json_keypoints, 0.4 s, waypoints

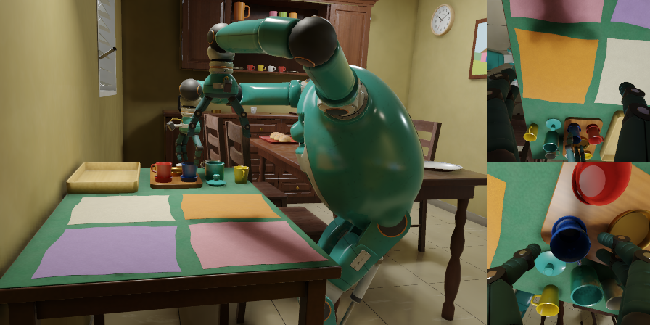R 520 -8 872, 1 -1 -100, 66 -75 1, 72, tips 0 -45 145, 12 44 147, -12 44 146. L 393 298 1002, 0 0 -100, 96 26 0, 126, tips 0 75 145, 12 -74 147, -12 -74 147. Base. Camera 302 1339 1105, 2 -98 -17, -100 -3 4
{"right": {"points": [519.2, -6.6, 991.9, 490.0, 26.5, 871.2, 550.2, -42.8, 872.5], "thumb": [0.0, -45.1, 145.4], "index": [11.5, 44.0, 146.7], "middle": [-11.5, 43.9, 146.3]}, "left": {"points": [392.7, 298.5, 1121.7, 463.6, 317.6, 1001.9, 322.7, 279.1, 1001.5], "thumb": [0.0, 75.1, 145.4], "index": [11.5, -74.1, 146.5], "middle": [-11.5, -74.1, 146.5]}, "base": [0.0, 0.0, 0.000]}

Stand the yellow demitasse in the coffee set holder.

{"right": {"points": [493.3, -18.2, 1018.2, 458.7, 9.6, 897.6, 530.1, -48.5, 898.8], "thumb": [0.0, -45.4, 145.4], "index": [11.5, 44.5, 146.6], "middle": [-11.5, 44.3, 146.3]}, "left": {"points": [392.8, 298.2, 1121.7, 463.6, 317.3, 1002.0, 322.7, 278.8, 1001.5]}, "base": [0.0, 0.1, 0.000]}
